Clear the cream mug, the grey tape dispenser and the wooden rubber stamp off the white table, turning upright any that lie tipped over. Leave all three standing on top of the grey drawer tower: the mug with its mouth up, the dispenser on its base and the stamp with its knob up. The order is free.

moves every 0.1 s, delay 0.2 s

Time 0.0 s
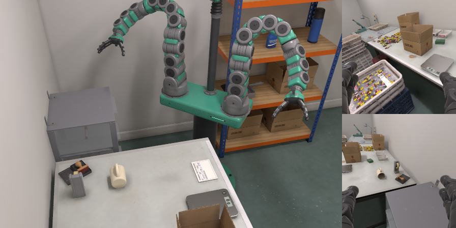C536 R407727720484527405402488514126t500425646i512574647m488574647e474677790 L639744580464532412415526545126t500575645i512426647m488426647e646678683

hold
R499501495t500506500i500494500m500494500
R497504488t500512500i500489500m500489500
R495507476501500500500i500489500m500489500
R493510466501499500500t500510499i500490499m500490499
R492513456502498500500t500507500i500489500m500489500
R490515450504498499500t500506500i500489500m500489500
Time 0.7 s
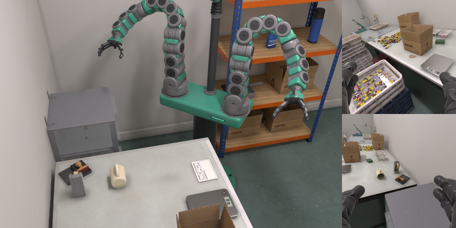C536 R406729713484528405402488513109t500436646i512563647m488563647e471677788 L639744580464532412414526545126t500575645i512426647m488426647e646678683

R491516446505497499500t500505500i500495500m500495500
R490516446506497499500t500506500i500496500m500496500e471497465
R490516446506498499500t500499500i500497500m500497500e470497463
R490516445506498499500t500511501i500487500m500487500e470499461
R490516445505497500500t500501500i500499500m500499500e470501461
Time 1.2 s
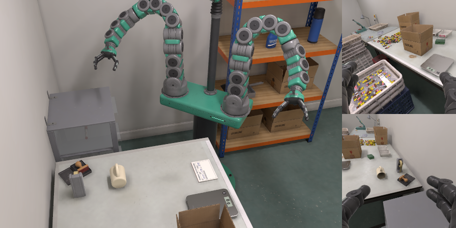C536 R400737687490535407401489507089t500445646i512552647m488552647e457678776 L639744580464532412414527545126t500575645i512426647m488426647e646678683

R490516445505497500500t500506500i500497500m500497500
R490516446505498499500t500498499i500506500m500506500
R490516446505498499500
R490516446505497500500
R490516445505497500500
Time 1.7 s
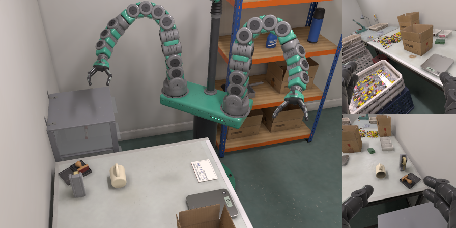C536 R395745659496544410400491500082t500449646i512548647m488548647e441678754 L639744580464532412415527545126t500575645i512426647m488426647e646678683

R490516445505498500500
R489516446505498500500e482504442
R489516446505498500500e484505440
R488517446505498500500e485509441
R488516445505498499500e485512442
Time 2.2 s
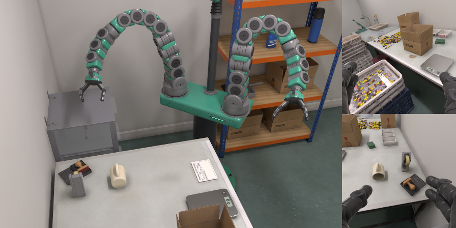C536 R390754631503553415401493492085t500448646i512551647m488551647e428680727 L639744580464532412414527545126t500575645i512426647m488426647e646678683

R489516445505498499500
R490516445505498500500
R490516446504497500500
R490517446504497500500
R488516446504498500500
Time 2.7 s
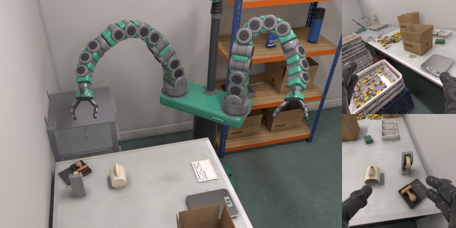C536 R384762603509562422401496485085t500448646i512551647m488551647e421686695 L639744580464532412414527545126t500575645i512426647m488426647e646678683

R490516445504498500500
R491520446504497499500
R492521448503498500500
R492522450502498500500
R495524456501499500500
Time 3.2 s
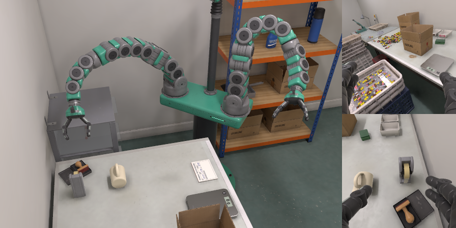C536 R379772575515569429402499478085t500448646i512551647m488551647e413701669 L639744580464532412414527545126t500575645i512426647m488426647e646678683

R496526464500500500500
R498524473
R501520483
R501514491
hold
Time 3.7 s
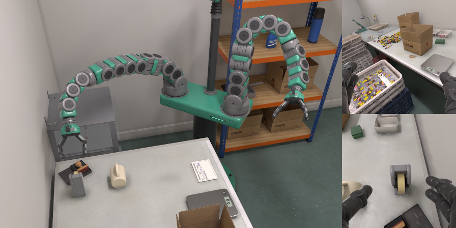C536 R377783557517571432403500477085t500448646i512551647m488551647e406722653 L639744580464532412415526545126t500575645i512426647m488426647e646678683

R500502499500500500500
hold
hold
R500506498
R500513495
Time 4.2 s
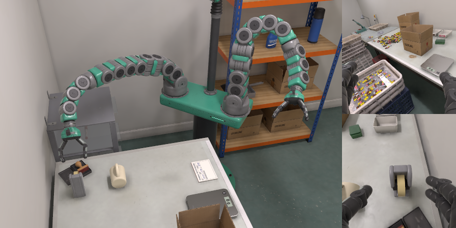C536 R378786555517571431403500477085t500448646i512551647m488551647e405725652 L639744580464532412414526545126t500575645i512426647m488426647e646678683

R500523490
R501529486
R503534483
R504535482
R504531484
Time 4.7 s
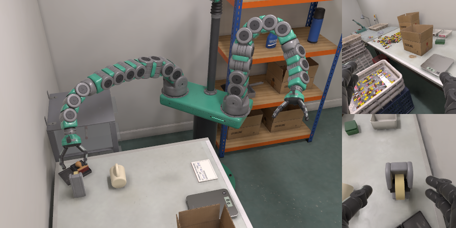C536 R378796551517571432403500476085t500448646i512551647m488551647e404733648 L639744580464532412414526545126t500575645i512426647m488426647e646678683

R504529486
R503523488
R502517490
R501512493
R501510496
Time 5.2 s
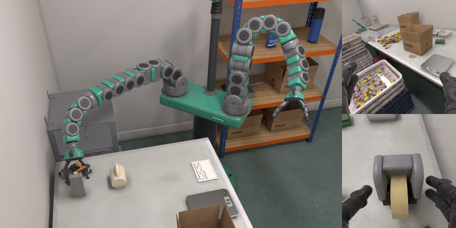C536 R380811543517571432403500476085t500448646i512551647m488551647e404748642 L639744580464532412415526545126t500575645i512426647m488426647e646678683

hold
hold
hold
hold
Rt500506500i500498500m500498500
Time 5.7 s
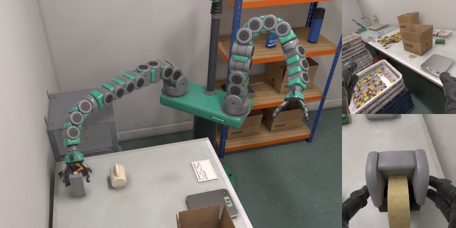C536 R380814542517571431403500477085t500448646i512551647m488551647e404752640 L639744580464532412415526545126t500575645i512426647m488426647e646678683

Rt500511500i500492500m500492500
Rt500514500i500489500m500489500
Rt500509500i500489500m500489500
Ri500488500m500488500
Rt500504500i500488500m500488500
Rt500509500i500488500m500488500
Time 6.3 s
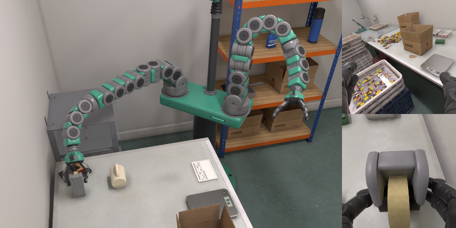C536 R380814542517571431403500477062t500461646i512540647m488540647e405752640 L639744580464532412414526545126t500575645i512426647m488426647e646678683

Rt500502500i500499500m500499500
Rt500511498i500493498m500492498
Rt500522494i500483495m500483495
Rt500529490i500476493m500476493
Rt500528491
Rt500530490i500475493m500475493
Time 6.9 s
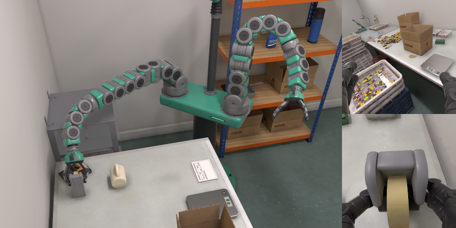C536 R380814542517571431403500477052t500465645i512534646m488534647e404752640 L639744580464532412414526545126t500575645i512426647m488426647e646678683

Rt500529491
hold
R500499500
R500491500
R500482502
R499468508500500501500
R497459518501499502500
R495453528503496504500
R494453536505494507500
